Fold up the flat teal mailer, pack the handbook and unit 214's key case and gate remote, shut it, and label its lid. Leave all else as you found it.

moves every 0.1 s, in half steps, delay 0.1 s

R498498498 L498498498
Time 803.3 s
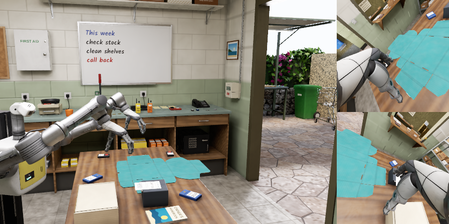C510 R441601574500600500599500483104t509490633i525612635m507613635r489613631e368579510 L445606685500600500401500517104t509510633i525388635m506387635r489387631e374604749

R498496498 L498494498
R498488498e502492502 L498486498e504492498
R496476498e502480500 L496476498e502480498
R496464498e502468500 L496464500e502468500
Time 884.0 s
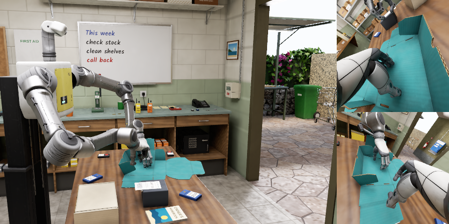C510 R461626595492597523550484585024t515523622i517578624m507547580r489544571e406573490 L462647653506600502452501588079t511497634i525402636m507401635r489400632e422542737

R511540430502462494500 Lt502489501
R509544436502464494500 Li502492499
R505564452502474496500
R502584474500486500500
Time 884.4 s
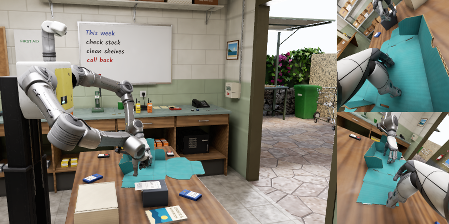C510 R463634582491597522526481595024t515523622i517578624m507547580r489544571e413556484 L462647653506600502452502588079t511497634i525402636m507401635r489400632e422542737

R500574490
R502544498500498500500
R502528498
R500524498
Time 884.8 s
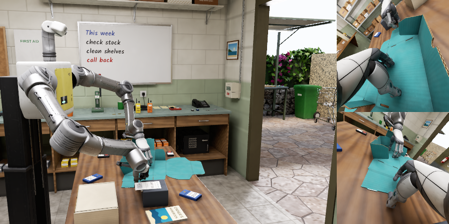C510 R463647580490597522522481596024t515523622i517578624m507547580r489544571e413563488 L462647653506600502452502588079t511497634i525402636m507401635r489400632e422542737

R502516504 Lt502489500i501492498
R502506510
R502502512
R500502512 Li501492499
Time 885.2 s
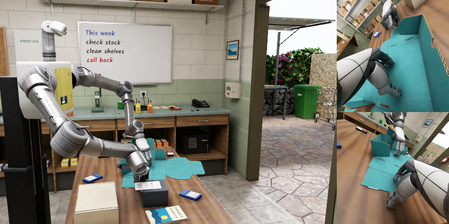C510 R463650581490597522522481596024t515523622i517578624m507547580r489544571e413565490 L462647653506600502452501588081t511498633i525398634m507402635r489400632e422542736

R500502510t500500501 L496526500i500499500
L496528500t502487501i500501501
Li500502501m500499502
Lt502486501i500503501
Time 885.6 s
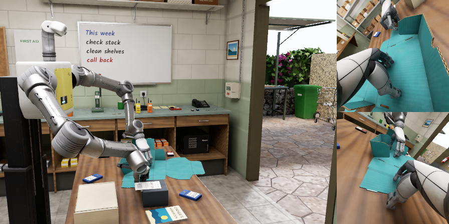C510 R464650582490597521522481596026t515521622i517578624m507547580r489544571e414565491 L462648653506600503452501588083t511498633i525396634m506402634r489400632e423542736

Li500504501m500498502
R498502508t501503501 Li500505501
R498502512 Lt502485501i500505501
R498504512t501505500 Lt502484501i500506501m501496502
Lt503483501i500507501
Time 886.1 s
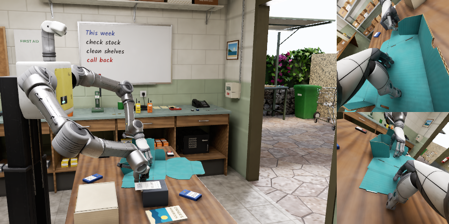C510 R464649583490597521522481596028t514519623i517578624m507547580r489544571e414565491 L462648653507600502452501588083t510499633i525397635m506403635r489400632e422543736

R498504510t501508500 Li500508501m501495502
Rt502509500 Lt503482501i499509501
R498504510t502510500 Lm501494502
Rt502511500 Lt503481501i499510501m501493502
Rt502512499 Lt503480501i499511501
Rt502513499 Lm501492502
Rt503514499 Lt503480501i499511501
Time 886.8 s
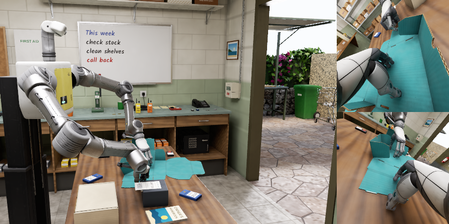C510 R464649583490597521522482596029t514518623i517578624m507547580r489544571e414565491 L462647653507600502452501588082t511499634i525399635m506403635r489400632e422543736

Rt503515499 Lt503479501i500511501m501492501
R496502510t503516498 Li500511501m501491501
R496492512t503516498 Li500512501
R496482516t503516498 Lt503479500m501490501
R496472520t503517497 Lt502485501i500509501m501492501
R496466524t504519496 Lt501490500i500505500m500499500
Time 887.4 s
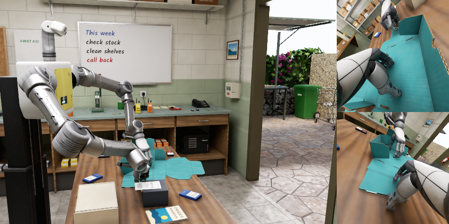C510 R464648583490597521522482596029t514518624i517578624m507547580r489544571e414564491 L462647653507600502452501588081t511498634i525400635m507402635r489400632e422543737

R496460530 Lt500488501i500507501m500503500
R496458536t504521495 Lt501483501i500509501m500504500
R496458540t504522495 Lt501485501i500507501m500502500
R496462542t504522495 Lt501486501i500506501
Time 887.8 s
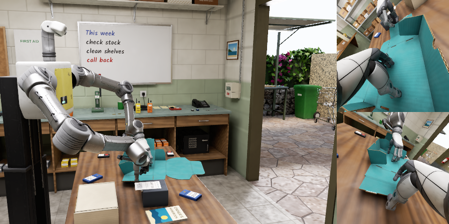C510 R463640586490597521522482596029t514518623i517578624m507547580r489544571e416560489 L462647652507600502452502588081t510500634i524402635m507404635r489400632e422543737

R496476532t504521496 Lt501487501
Lt501487501i500506501
Rt499495502 Lt500489500i500506500
R500500500t497485504 Lt500489500
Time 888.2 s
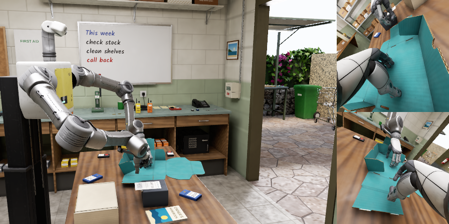C510 R463635591490597521522481596007t518540618i517578624m507547580r489544571e417559490 L462647653506600502452501588080t511498634i524400636m507404635r489400632e423542736

Rt497484504 Lt500489500
Lt500490501i500506501m500499500
Lt500492501i500505501
R500502496500496498500 Lt500494501i500504501m500498501
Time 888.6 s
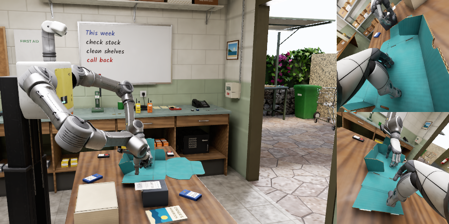C510 R463635591490597522522481596022t515524622i517578624m507547580r489544571e417559490 L462647653506600502452501588080t511499633i524400635m507404635r489400632e422543736

R498510478502488490500 Li500503501
R496516462506480484500 Lt500495500
R492520456506476482500 Lt500496500
R492526458506478484500 Lm500497500
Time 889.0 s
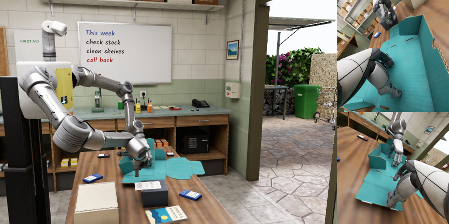C510 R463636587494597523513478597024t515523622i517578624m507547580r489544571e415559488 L462647653506600502452502588080t511499634i524400635m507404635r489400632e422543736

R496544462504484490500e482522498 Li500502500
R500554472502490494500e488528508
R500546490e494526514
R500530510e500520516
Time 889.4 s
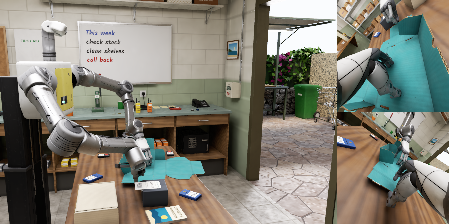C510 R462645579500597526499474597024t515523622i517578624m507547580r489544571e411563487 L462647653506600502452501588081t511499633i524400635m507403635r489400632e422543736

R500514532e512512520 Lt500497501
R500498542e520504520
R500478542e520492512
R500460534e518480502
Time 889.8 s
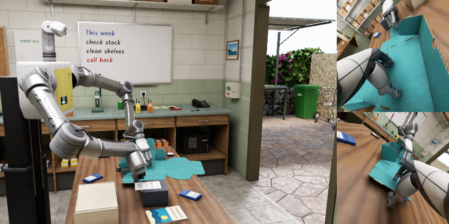C510 R462648584500597526499474597024t515523622i517578624m507547580r489544571e413566490 L462647652506600502452501588081t510499634i524400635m507403635r489400632e423543736

R500438536e522470498
R500426542e526464498
R501422556 Lt500495501
R501428568t500500499
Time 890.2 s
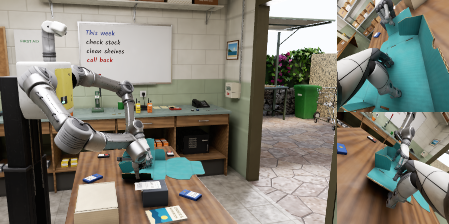C510 R462637591500597526499474597025t515522623i517578624m507547580r489544571e417560490 L462647652506600502452501588081t510500634i524401635m507403635r489400632e423543736

R501436582t500501499 Li501502501
R499448590 Lt501492500i501504501m500500501
R499462596 Lt501489500i500506501m500501500
R501474594t500502500 Lt501486500i500507501m500502500
